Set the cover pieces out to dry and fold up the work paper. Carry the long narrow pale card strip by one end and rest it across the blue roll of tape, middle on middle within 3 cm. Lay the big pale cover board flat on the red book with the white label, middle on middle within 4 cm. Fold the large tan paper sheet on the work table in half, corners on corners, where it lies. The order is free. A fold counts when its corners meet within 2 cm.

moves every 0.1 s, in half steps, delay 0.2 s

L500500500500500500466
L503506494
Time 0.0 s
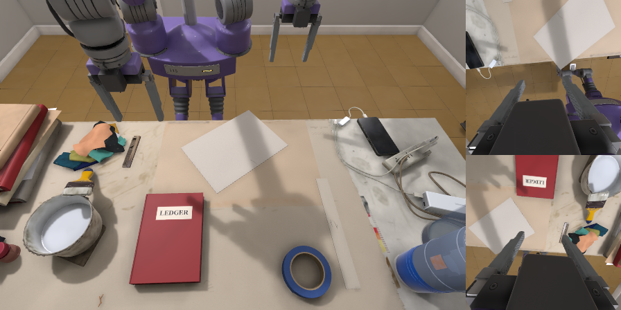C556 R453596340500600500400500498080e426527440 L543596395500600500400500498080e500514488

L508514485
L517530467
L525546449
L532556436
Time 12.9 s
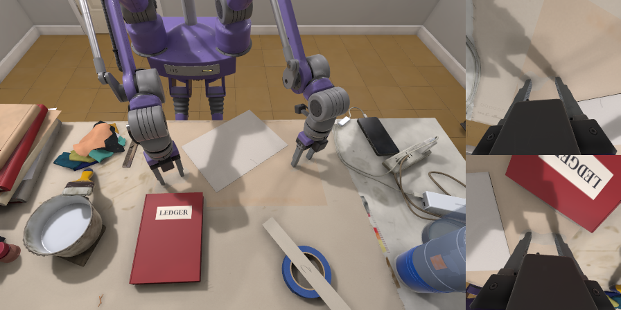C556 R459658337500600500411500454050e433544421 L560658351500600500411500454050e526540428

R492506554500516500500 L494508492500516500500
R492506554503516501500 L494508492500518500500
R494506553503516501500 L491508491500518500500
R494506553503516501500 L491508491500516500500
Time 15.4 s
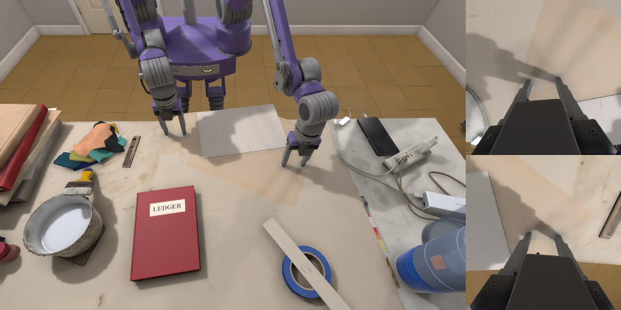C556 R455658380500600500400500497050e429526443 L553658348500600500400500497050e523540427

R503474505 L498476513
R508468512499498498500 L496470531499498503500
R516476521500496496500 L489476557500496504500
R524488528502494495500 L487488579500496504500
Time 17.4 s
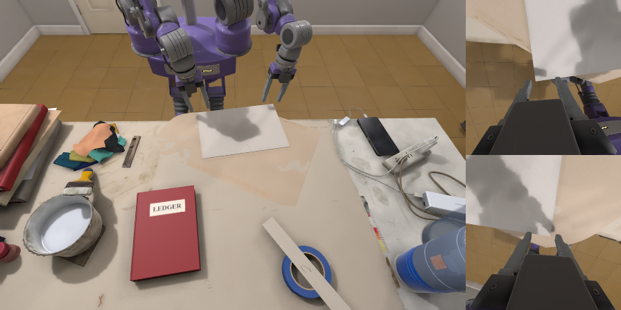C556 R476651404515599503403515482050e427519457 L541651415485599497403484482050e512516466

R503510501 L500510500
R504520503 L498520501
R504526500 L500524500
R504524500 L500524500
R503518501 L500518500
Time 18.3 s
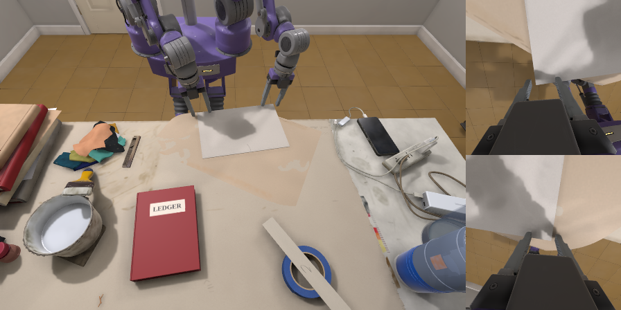C556 R477657404515599503403516483050e431522451 L540657416485599497403484482050e516519459

R521498505 L480500497
R520492503 L483492498
R520482503 L481482498
R518462504 L480464497
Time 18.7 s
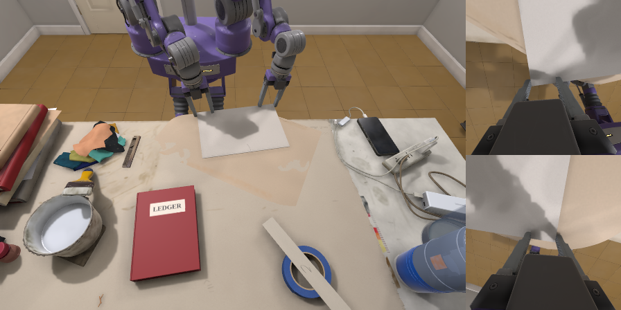C556 R479657404513599503402514483053e432522451 L538657415487599498403486482054e514518460

R518446504 L482448496
R519448506501498493506 L483448498499500507506
R519462506 L481460498
R518480504 L483480498497500508500
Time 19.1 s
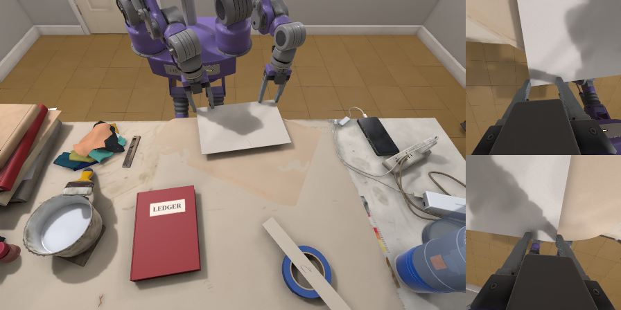C556 R479649404512599503402512483054e427518458 L538649415488599498402488482054e508515471

hold
hold
hold
hold
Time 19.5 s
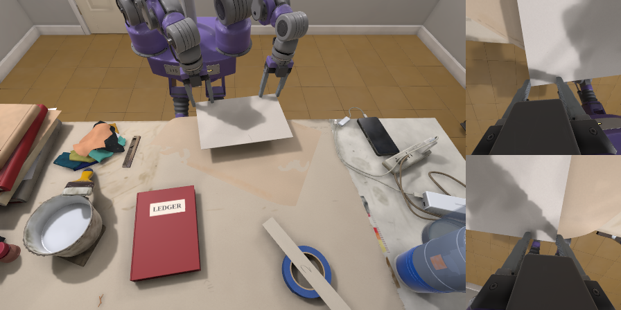C556 R479645404512599502402512482054e426518461 L538645415488599498402488482054e506514474

hold
hold
hold
R511498490 L475500482
R502498474 L467500463497502508500
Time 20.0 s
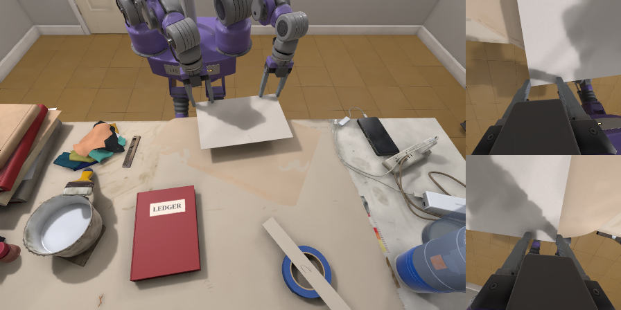C556 R479645404512599502402512482054e426518461 L538645415488599498402488482054e506514474

R491500448503502492500 L456500437
R481500429501504493500 L445500416497504508500
R472500415500504491500 L438500402499506507500
R470500412500504491500 L435500396
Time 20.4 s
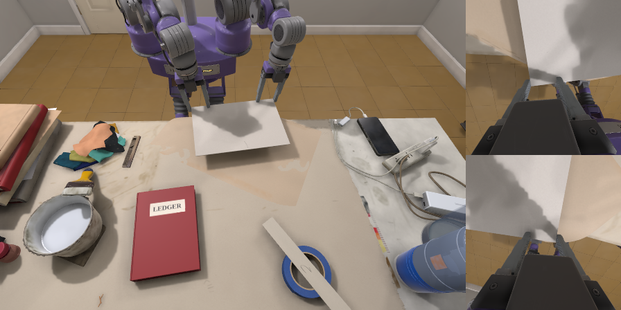C556 R474645394512599502402512484054e426519457 L533645404488599498402488483055e508516469

R469500410501504493500 L434500395497504508500
R468498408 L434500395496504509500
R468500408501502493500 L434500395497504508500
R469500410501504493500 L432500395497504508500
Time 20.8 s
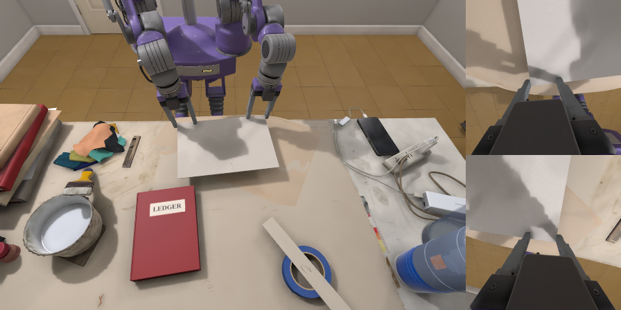C556 R464645374512599502402512487054e427523448 L523645382488599499402488486054e510519457

R468500408499504494500 L431498394497506508500
R468500408498504492500 L431498394
R470500407498504492500 L434500395497504508500
R470498407 L432500395497506508500
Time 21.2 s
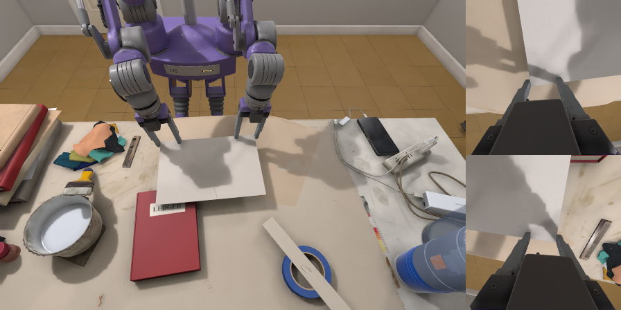C556 R453645354512599502401512490054e426529437 L513645361488599499401488489054e510525444

R470498407501504493500 L432500395
R469500410501504493500 L432500395499504507500
R469500410499504494500 L432500395497506508500
R472502411 L434500399497506508500
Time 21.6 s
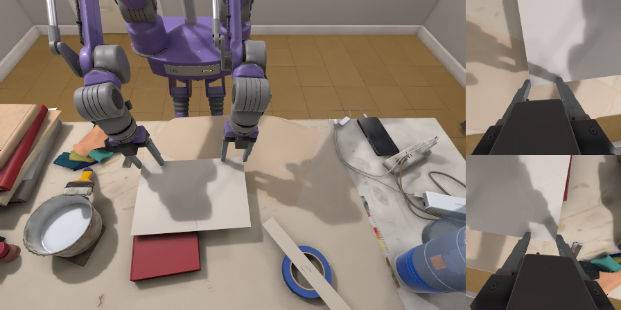C556 R443645335513599502401513493053e423538425 L503645339488599500401488492054e507535430

R477506422499502494500 L441506411
R486510438499502494500 L448512430
R497516459 L458518454497502508500
R507520478 L468520474
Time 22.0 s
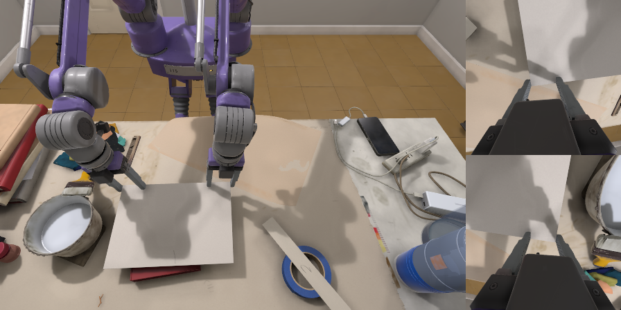C556 R434646318513599501401513496053e421550415 L495646321487599500401487495053e505548418

R513518491499500494500 L476518488498502505500
R516512496 L478512493
hold
R519502502
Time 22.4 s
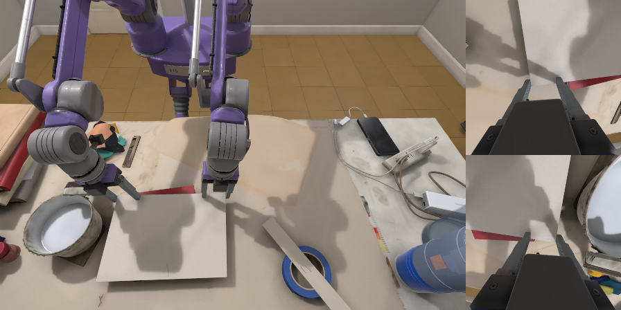C556 R432650315513599501401513496053e420554412 L493650317487599499401487496053e504553415

hold
hold
R516500501 L485500501
R512500501 L489500501
R503498501 L497500499
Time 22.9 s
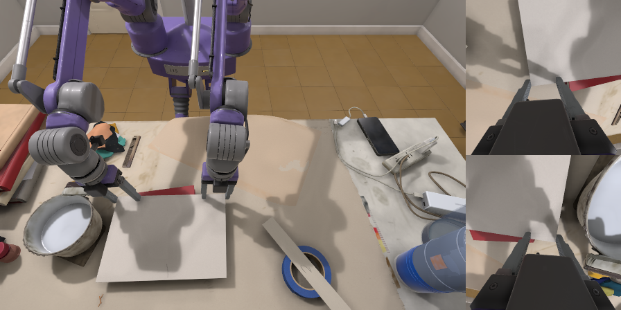C556 R432650315513599500401513496053e420554412 L493650317487599499401487496053e504553415

R494494501 L507496501
R488482502 L514484502
R483472507 L527474504500502500500
R496472527501504502500 L541472510501506497500
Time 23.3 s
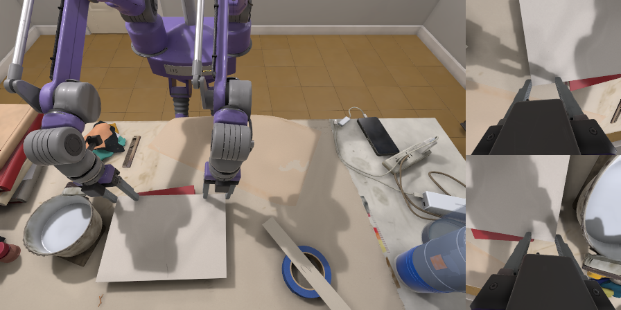C556 R431648315515599501401515496050e419554413 L494649317485599499401485496050e505552415

R511478548500508504500 L557478518499510494500
R530488570501510506500 L576488528498514492500
R538496586501512506500 L588498535499520489500
R543502592502512508500 L595504539500522487500
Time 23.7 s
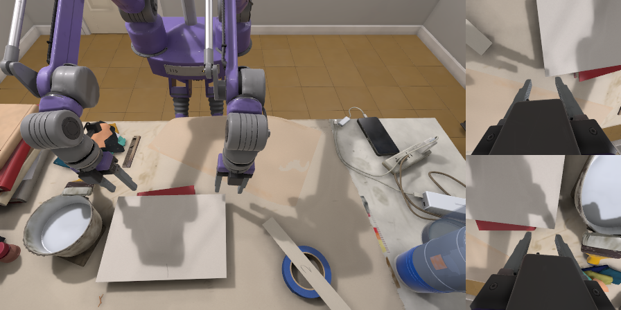C556 R433644324513599500401513501050e420544420 L506644321488599500401488503050e509548419

R543504592502512508500 L592510538500522487500
R543504592502514508500 L579518531498518488500
R543504592502514508500 L559530523500514491500
R544504594502512508500 L534542514499508494500
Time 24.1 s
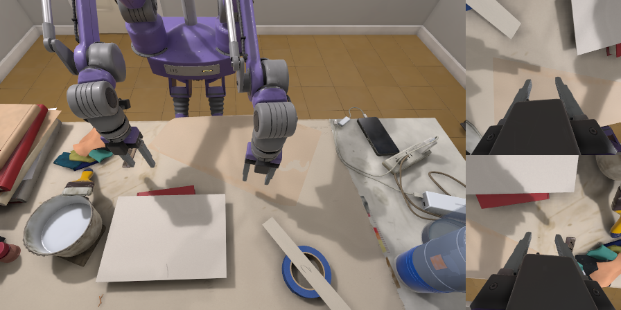C556 R442644344507600499401507511050e424532432 L525646329497600500402497518050e513543423

R542506591502512508500 L516550505
R536514578501510506500 L503544501
R530526561502508504500 L500532500502500499500
R518540538502506504500 L500520500
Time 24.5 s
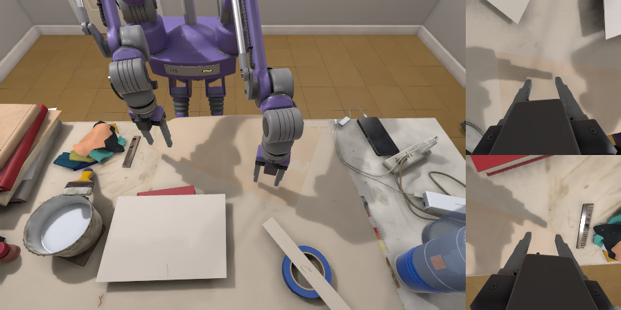C556 R451646363501600499402501519050e426526442 L530656331500600499402500522050e515546421

R508550516 L500510500
R505546504 L499506498
R502534499
R500520500
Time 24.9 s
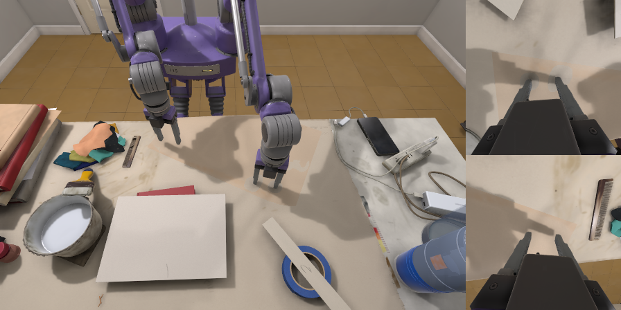C556 R453655368500600500402500522050e429528439 L530658331500600500402500522050e515547420

R499512498
hold
hold
hold
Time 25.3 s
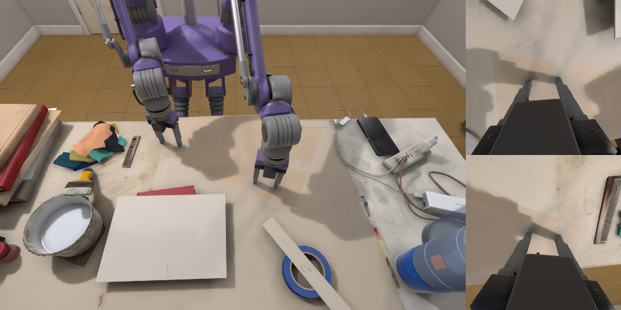C556 R453658368500600500402500522050e429529437 L530658331500600500402500522050e515547420

R500506491500496500500 L503506501500496500500
R499506480500492500500 L508508503500492500500
R499506464500486500500 L517508507500486500500
R499506451500480500500 L525508509500480500500
R502506443500476500500 L529508512500476500500
R504506439500474500500 L530508514500474500500
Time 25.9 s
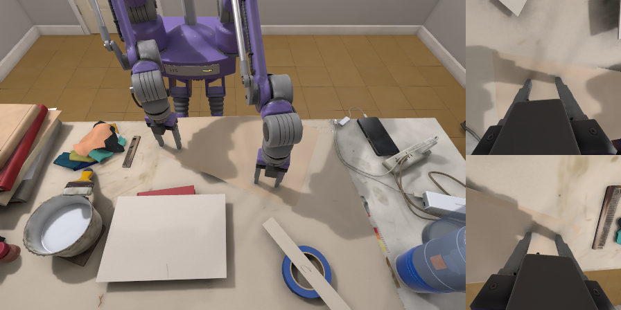C556 R453658364500600500401500514050e429531434 L532658332500600500401500515050e516547420

R506506438500474500500 L527508517500472500500
R507506440500474500500 L525508518502472499500
R511506443498474501500 L525508518502474499500
R513506446497476499500 L524508519500476500500
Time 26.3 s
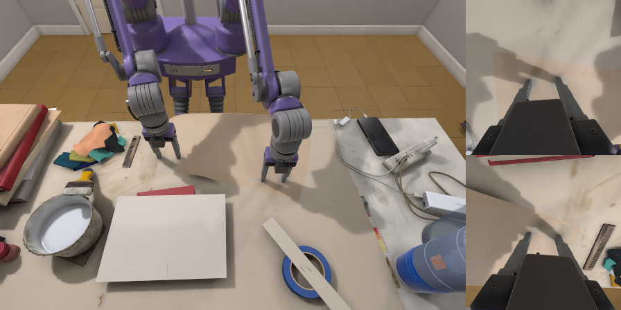C556 R454658352500600501400500496050e431537428 L537658335500600499400500496050e518545422

R510506459499482498500 L519508515500480500500
R508506471500488500500 L512508510500486500500
R505506484 L507508505
hold
